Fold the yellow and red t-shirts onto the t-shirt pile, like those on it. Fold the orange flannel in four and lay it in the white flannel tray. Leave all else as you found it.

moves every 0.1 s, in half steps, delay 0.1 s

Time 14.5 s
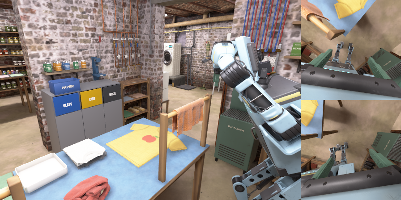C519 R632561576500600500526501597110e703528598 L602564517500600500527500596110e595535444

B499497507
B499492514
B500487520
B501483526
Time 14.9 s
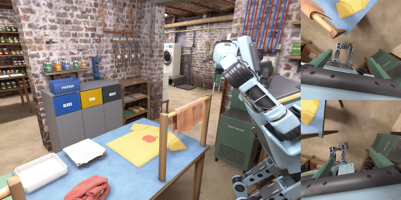C519 R631560575499600500523500597110e702528600 L603563515500600500524500597110e597535443

B502481531
B502478535
B502475540
B502473544
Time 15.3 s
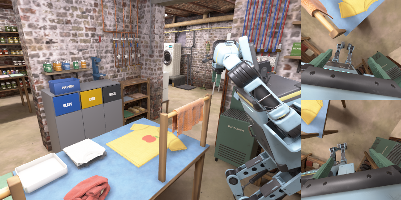C519 R622560579499600500512500599110e689528612 L601563515500600500512500599110e604535443

B502470548
B502468552
B502466555
B503465557
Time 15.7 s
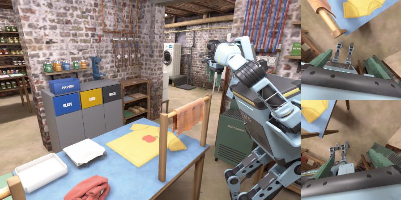C519 R610560581499600500496500600110e670528624 L599563516500600500496500600110e613535445

B503464559
B503463561
B503462562
B503462562
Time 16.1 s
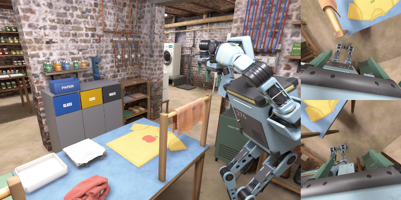C519 R597560582500600500480500598110e652528633 L596563515500600500480500598110e620535447

B503462562
B503463561
B504463561
B503464559
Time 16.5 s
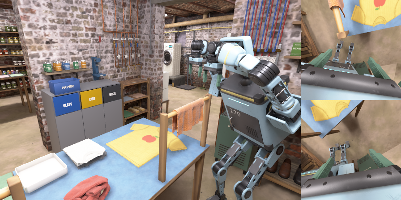C519 R581560579500600500462500592110e626528640 L594563514500600500462500592110e630535452

B503466556
B502467554
B502469551
B502471547
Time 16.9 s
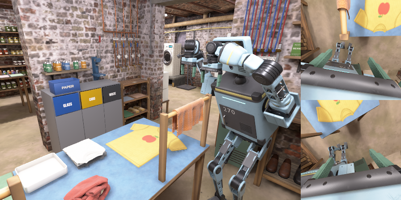C519 R568560575500600499446500584110e601528642 L591563512500600500447500585110e638535457

B502474543
B501476539
B501479534
B501482529
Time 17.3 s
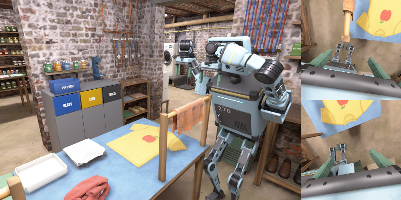C519 R558560570500600499435500576110e579528641 L590563511500600500435500576110e645535464

B501485524
B501489518
B500492513
B500496508
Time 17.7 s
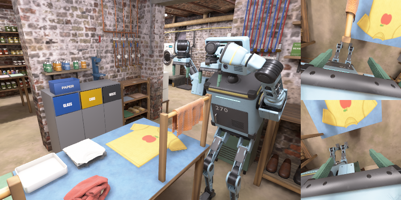C519 R554560567500600499431500572110e571528639 L589563510500600500431500572110e647535466

hold
B500498500
B500496499
B500494500
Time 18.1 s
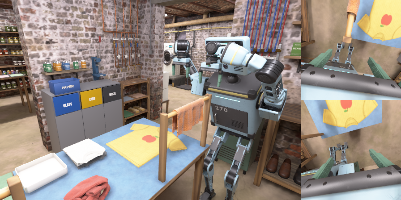C519 R553560567500600499430500572110e569528639 L589563510500600500430500572110e647535468

B500492500
B500489500
B500487500
B499485500
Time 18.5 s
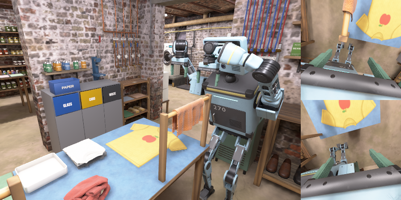C519 R550560570500600499430500572110e566528642 L586563514500600500430500572110e644535471

B499483500
B500481500
B500479500
B500477499
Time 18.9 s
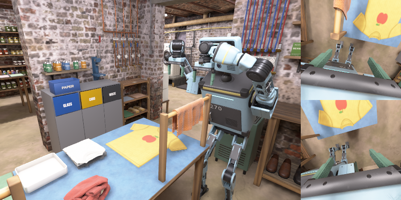C519 R544560576500600499430500572110e560528649 L580563520500600500430500572110e638535477

B499476499
B499474500
B500473500
B500471500
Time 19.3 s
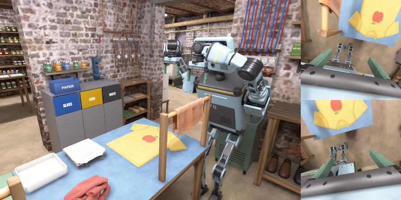C519 R538560584500600499430500572110e555528655 L573563527500600500430500572110e632535483

B499469500
B499467500
B500467499
B500466499
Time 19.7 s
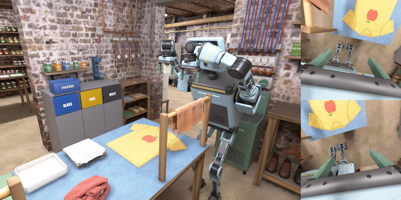C519 R526560595500600499430500572110e543528667 L562563539500600500431500572110e620535495

B499465500
B499463500
B499463500
B499462500
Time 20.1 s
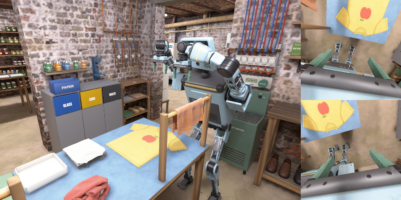C519 R515560607500600499430500572110e532528679 L551563551500600500431500572110e609535507

B500461500
B500461499
B499461499
B499461500
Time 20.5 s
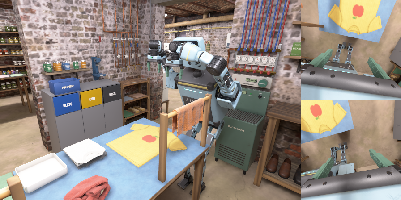C519 R505560618500600499430500572110e523528689 L540563562500600500431500572110e600535517

B499460500
B499460500
B500460500
B500461500
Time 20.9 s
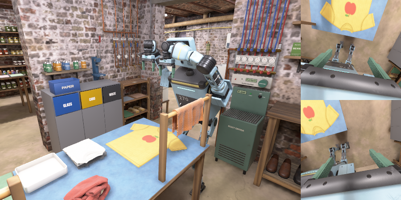C519 R491560633500600499430500572110e508528705 L527563576500600500431500572110e584535533

B499462499
B499462499
B499463500
B500463500
